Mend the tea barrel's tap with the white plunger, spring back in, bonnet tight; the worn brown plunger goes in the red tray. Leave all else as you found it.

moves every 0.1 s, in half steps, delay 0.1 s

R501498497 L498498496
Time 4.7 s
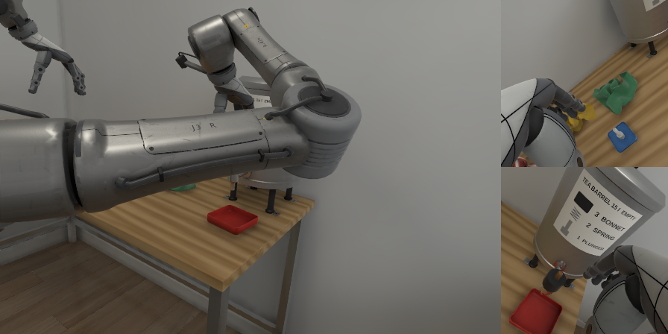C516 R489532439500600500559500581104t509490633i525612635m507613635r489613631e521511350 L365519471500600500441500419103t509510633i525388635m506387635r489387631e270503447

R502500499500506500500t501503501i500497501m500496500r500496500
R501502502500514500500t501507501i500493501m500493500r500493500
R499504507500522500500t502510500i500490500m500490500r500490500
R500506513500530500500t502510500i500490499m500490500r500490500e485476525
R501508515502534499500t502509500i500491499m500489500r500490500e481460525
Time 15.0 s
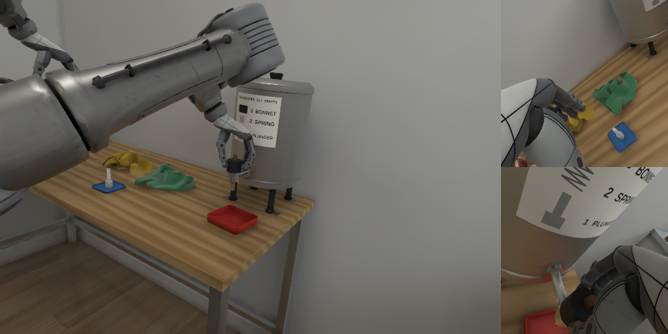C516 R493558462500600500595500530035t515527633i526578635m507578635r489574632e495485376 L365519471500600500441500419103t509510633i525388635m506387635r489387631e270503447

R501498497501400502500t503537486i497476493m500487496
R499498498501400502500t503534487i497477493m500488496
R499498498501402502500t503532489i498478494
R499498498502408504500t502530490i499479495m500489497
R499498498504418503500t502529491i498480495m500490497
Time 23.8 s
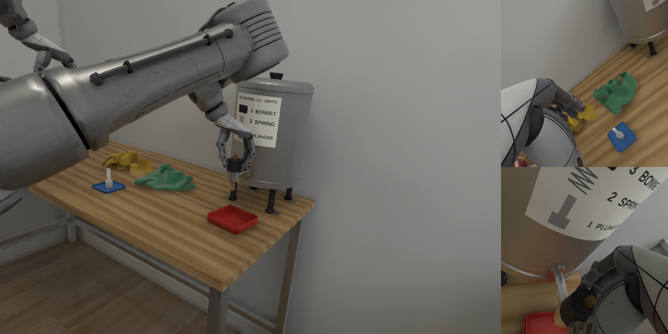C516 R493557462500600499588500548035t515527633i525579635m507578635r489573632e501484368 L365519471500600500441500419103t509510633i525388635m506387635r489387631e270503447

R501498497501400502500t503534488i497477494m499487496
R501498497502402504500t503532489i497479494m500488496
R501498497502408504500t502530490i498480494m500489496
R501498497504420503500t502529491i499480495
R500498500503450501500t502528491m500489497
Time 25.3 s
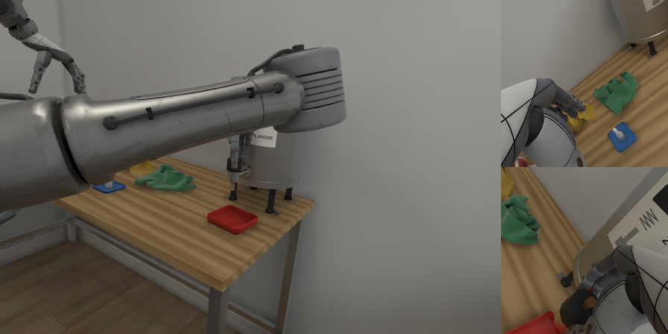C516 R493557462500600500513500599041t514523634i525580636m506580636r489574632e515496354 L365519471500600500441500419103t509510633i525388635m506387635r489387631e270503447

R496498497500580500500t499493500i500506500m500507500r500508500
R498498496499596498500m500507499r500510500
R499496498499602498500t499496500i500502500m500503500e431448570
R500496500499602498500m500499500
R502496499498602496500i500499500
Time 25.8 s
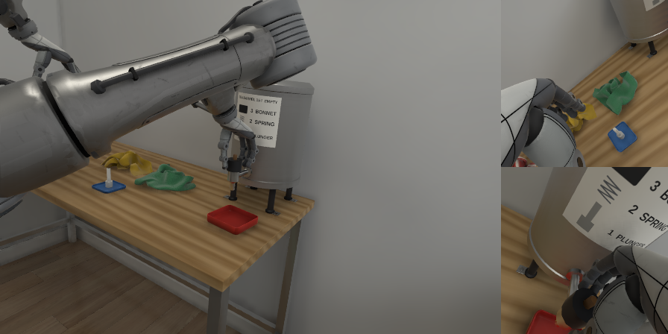C516 R493557462498600500578501563054t513516634i525586636m506587635r489585632e505484364 L364519471500600500441500419103t509510633i525388635m506387635r489387631e270503447

R501498497498600496500
R501500497496600497500
R499498498497600499500
R499498498499596498500
R499500498499584498500
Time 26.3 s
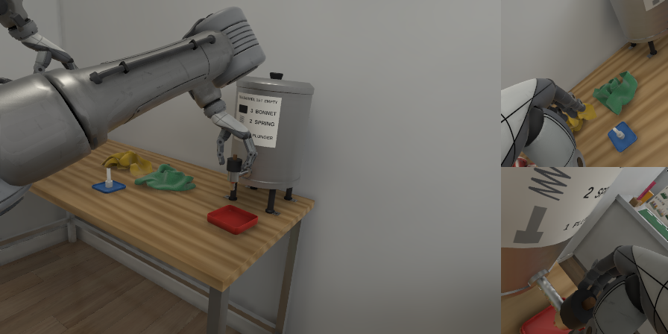C516 R493557462499600501594501466052t513516634i525585636m506585636r489585632e485488387 L364519471500600500441500419103t509510633i525388635m506387635r489387631e270503447

R500500496497550499500
hold
R502498495499502498500
hold
Rt500502500i500498500m500498500r500498500
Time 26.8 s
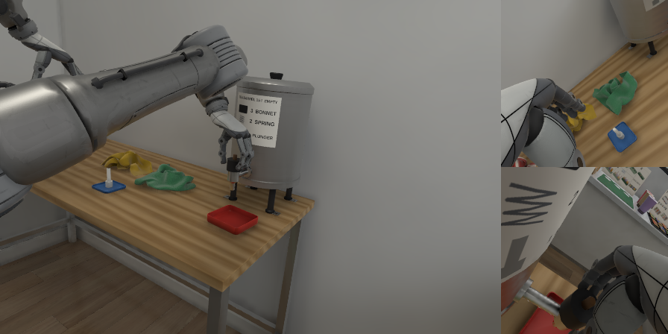C516 R493557462500600500584500446052t513516634i525585636m506585636r489585632e481492391 L365519471500600500441500419103t509510633i525388635m506387635r489387631e270503447

Rt501505500i500494500m500494500r500494500
Rt501508500i500491500m500491500r500491500
R500500496500498500500t502510500i500494500m500495500r500495500
Rt501503501i500499500m500499500r500494500
Rt500505499i499494499m500497499r500495500
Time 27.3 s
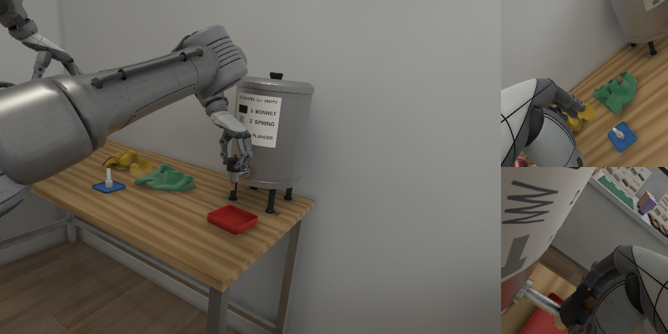C516 R493557462500600500585500447039t514523634i525579636m506578636r489577632e481492391 L365519471500600500441500419103t509510633i525388635m506387635r489387631e270503447

R499500498500494500500t502523493i498484496m500491497
R501500497500468500500t504538485i497475492m500486495
R500498496501440502500t505542483i497472491m500485495
R500496496503420501500t504542482i498471490m500484495r500499500
R501496497503408501500t504542483r500498500
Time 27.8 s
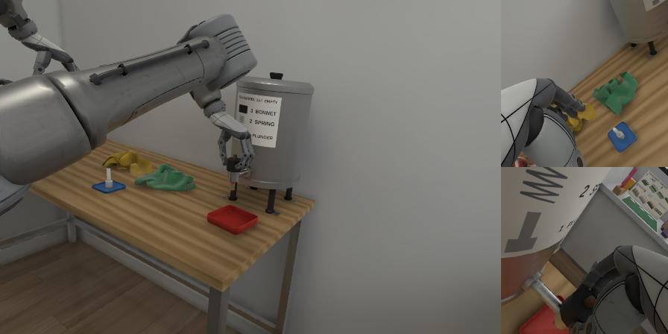C516 R493557462500600500597500475036t515526634i524578635m506577635r489572632e484488387 L364519471500600500441500419103t509510633i525388635m506387635r489387631e270503447

R501496497501402502500t504540483i498472491m500485495e557472433
R501498497500400500500t503537486i497474492m500486496
R501498497500400500500t503533489i497478494m500488497
R501498497501400502500t502529491i497480495m499489497
R501498497502402504500t502526492i497482495
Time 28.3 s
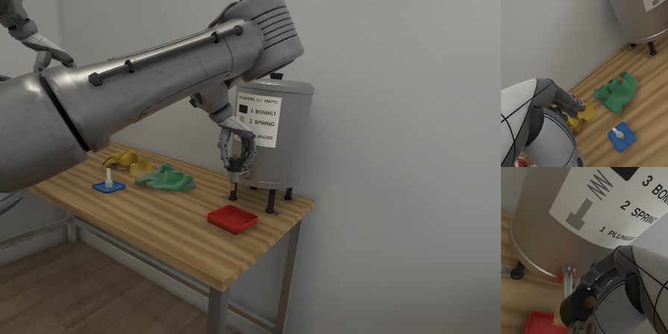C516 R493557462501600499571500571036t515526634i526578636m507577635r489570632e504484364 L365519471500600500441500419103t509510633i525388635m506387635r489387631e270503447

R499498498502402504500t501523493i497483496m500490497
R499498498501406502500t501522494m500491497
R501498497501418502500t501524493i498482496
R501498497504450503500t502528491i498480495m500490497
Rt502531490i498479494m500489497
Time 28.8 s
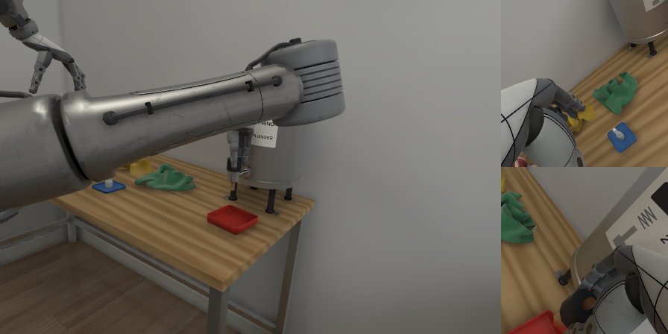C516 R494557462500600500503500600036t514525634i525577636m506577635r489570631e516498354 L365519471500600500441500419103t509510633i525388635m506387635r489387631e270503447

Rt502532489
Rt502532489
Rt501524493i499484496m500492498
Rt500508498i500494499m500497499
R498498496t500499500i499500500m500501500
R498498496497502499500i499501500r500501500
R498498496497508499500t500499500i500501500m500501500r500502500
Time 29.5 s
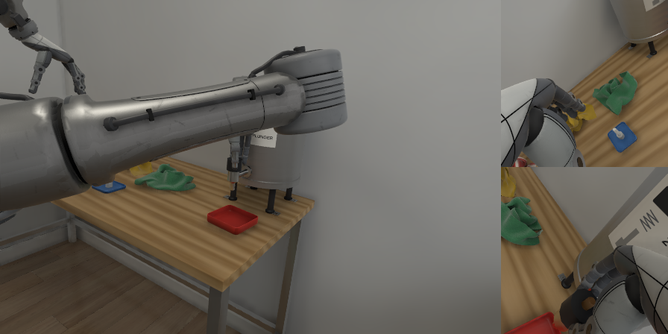C516 R494557462500600500502500600039t514523634i525579636m506578636r489570631e516499354 L365519471500600500441500419103t509510633i525388635m506387635r489387631e270503447

R498498496500530500500m500501500
R498498496500558500500t500498500i500503500m500503500r500504500
R498498496500580500500t499494500i500506500m500506500r500508500e454432537
R499498498499594498500t499494500i500507499m500507499r500512500
R499496498499600498500t499496500i500503499m501504499
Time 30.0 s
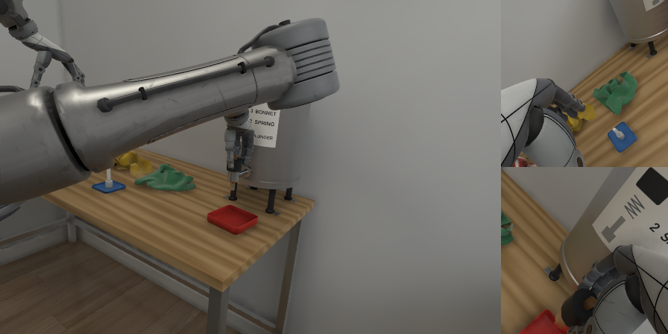C516 R493557462499600500549501587049t513519634i525584636m506584636r489578632e508486360 L365519471500600500441500419103t509510633i525388635m506387635r489387631e270503447

R500496500499602498500t500499500i500499500m501500500
R502498499498602496500
R501498497498602496500i500499500
R499498498498602496500
R499498498498600496500
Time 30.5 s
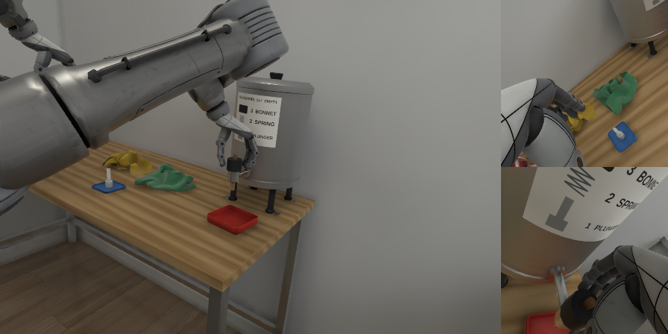C516 R493557462499600501599501510052t513517634i525584635m507585635r489585632e490483380 L365519471500600500441500419103t509510633i525388635m506387635r489387631e270503447

R497498499497594499500
R498500496497582499500
R500502496497550499500
hold
R500498496500502500500
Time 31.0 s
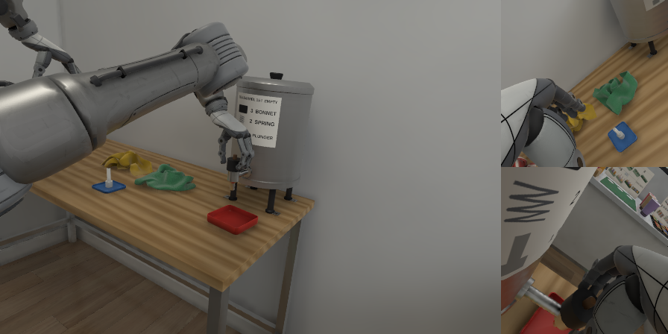C516 R493557463500600500585500447052t513517634i525585635m507585635r489585632e480491391 L364519471500600500441500419103t509510633i525388635m506387635r489387631e270503447

hold
Rt500502500i500499500m500498500r500498500
Rt501505500i500495500m500494500r500494500
R501498497500498500500t501508500i500492500m500491500r500491500
R500498496t502510500i500490500m500495500r500495500
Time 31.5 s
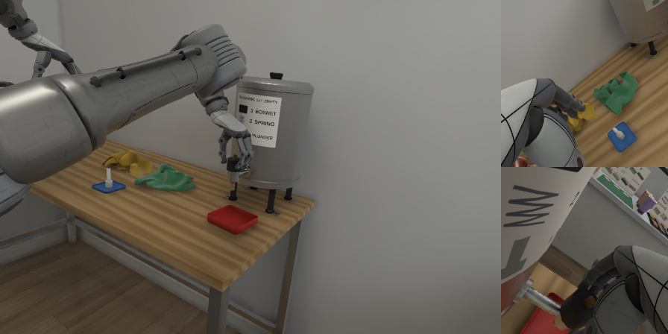C516 R493557463500600500584500446048t513518634i525583635m507583635r489583632e480492392 L364519471500600500441500419103t509510633i525388635m506387635r489387631e270503447

Rt500499500i500501500m500499500r500496500
R498498496500498500500t500510498i499495499m499497499
R498498496500492500500t502527492i498485496m499491497
R498498496502468499500t504542484i498475493m499486495
R500498496502442499500t504540484i498475492
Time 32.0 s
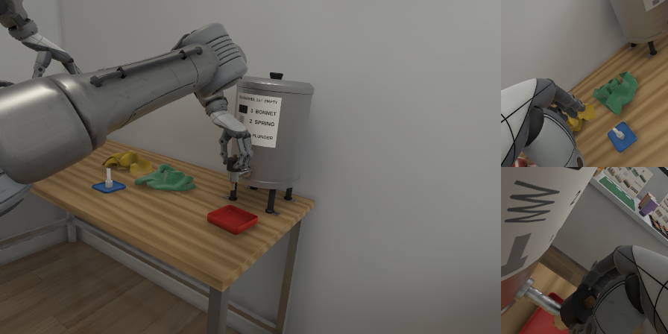C516 R493557462500600499586500449037t514525633i525579635m506579635r489575632e481491391 L365519471500600500441500419103t509510633i525388635m506387635r489387631e270503447

R502496495501420502500t504541483i498472491m500484495r500498500
R503496496501406502500t504540483m500483495r500496500e551464440
R503496496500402500500t504540483
R501498497500402500500t504539484i497473492m500485495
R501498497501400502500t503537486i497475493
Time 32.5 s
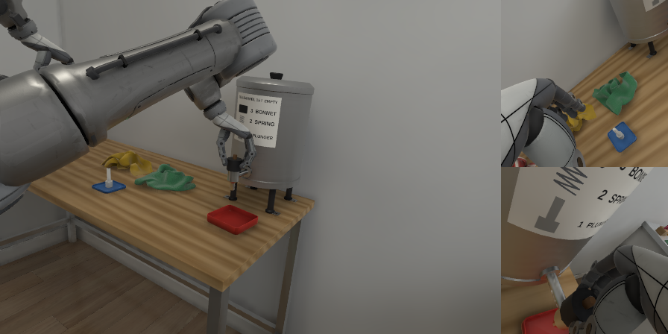C516 R493557462500600499598500521035t515527633i525578635m506578635r489572632e493482376 L365519471500600500441500419103t509510633i525388635m506387635r489387631e270503447

R501498497502400504500t503534487i498476493m500486495
R501498497501402502500t502532489i499477494m500487496
R501498497501402502500t502530490i499479495
R499498498502406504500t501529491i498480495m501488497
R499498498504418503500t501527491i498481495m501489496
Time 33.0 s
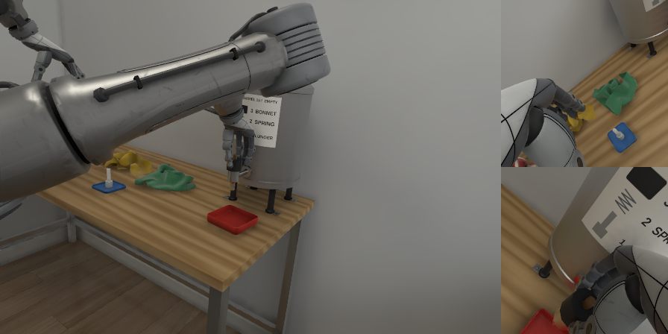C516 R493557462501600499532501595036t515526634i525578635m506578635r489571632e513492355 L365519471500600500441500419103t509510633i525388635m506387635r489387631e270503447

R499498498503450501500t501527492i498482496m500489497
R499498498t501526492i498483496m500490497
Rt501528491i498482495
Rt501529491
Rt500522494i499486497m500492498
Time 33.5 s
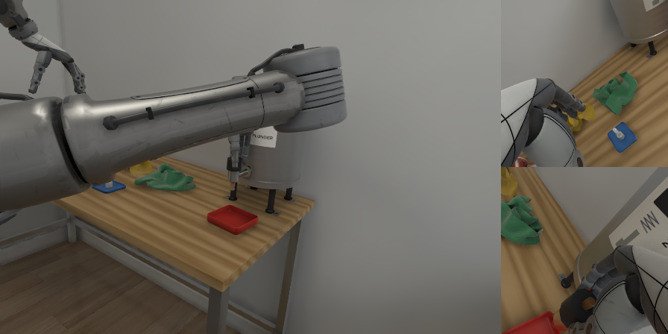C516 R494557462501600500502500600036t514525634i525578635m507577636r489571632e516498353 L365519471500600500441500419103t509510633i525388635m506387635r489387631e270503447

Rt500508498i499495499m500497499
Rt500499500i500501500m500501500
R498498496500502500500r500501500
R498498496500508500500i500501500m500501500r500502500
R498498496500532500500t500500499i500501500m500501500e484466512
R498498496498558501500t500498500i500503500m500503500r500504500
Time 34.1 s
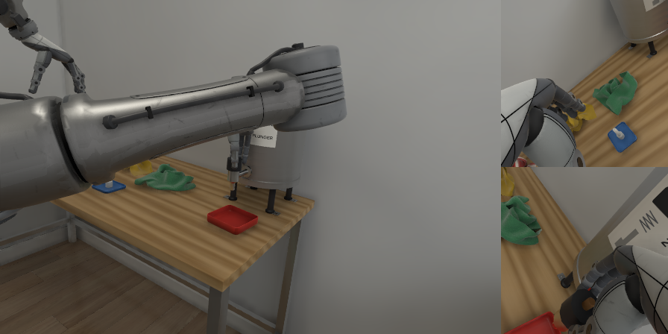C516 R493557462500600500508500600041t514523634i525580636m507579636r489573632e515495354 L365519471500600500441500419103t509510633i525388635m506387635r489387631e270503447

R496498497500580500500t499493500i500506500m500506500r500508500
R499498498499594498500i500506500m500507499r500512500
R499496498499602498500t499496500i500503500m500504499r500509500
R502496499499602498500i500499500m500500499e426466577
R501498497498602496500t500501500m500498500
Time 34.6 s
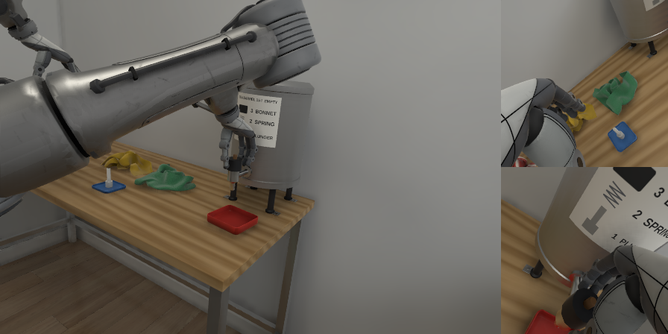C516 R493557462498600500571501570054t513516634i525586636m507587635r489584632e504483364 L364519471500600500441500419103t509510633i525388635m506387635r489387631e270503447

R499498498498602496500i500499500
R499496498499602498500
R499498498499600498500
R501500497496594497500
R499500498497582499500
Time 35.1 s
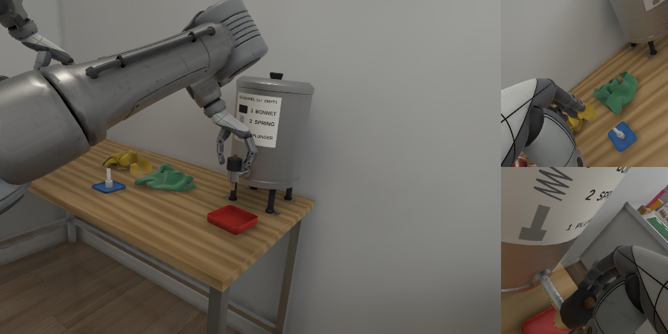C516 R493556462499600501598501482051t513517634i525585636m507585635r489585632e487484384 L364519471500600500441500419103t509510633i525388635m506387635r489387631e270503447

R499498498499550498500
R500500496499518498500
hold
hold
R501498497500498500500t500501500i500498500m500499500r500498500
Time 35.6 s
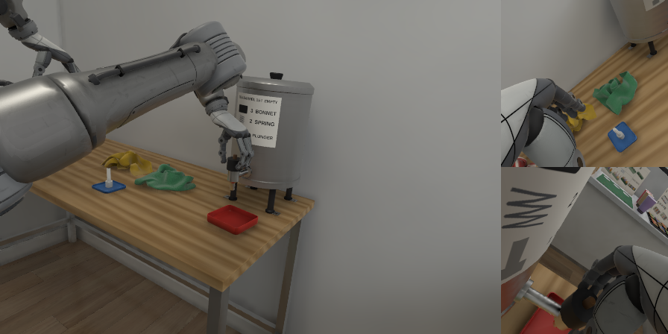C516 R493557462500600500584500445051t513517634i525585636m507585635r489585632e480491392 L365519471500600500441500419103t509510633i525388635m506387635r489387631e270503447

Rt501505500i500494500m500495500r500494500
R500498496500498500500t501508500i500491500m500492500r500491500
Rt502510500i500494499m500490500r500494500
R500498496500498500500t500503500i500500499m500495500r500494500
R499498498500492500500t500505499i499494499m500498499r500495500
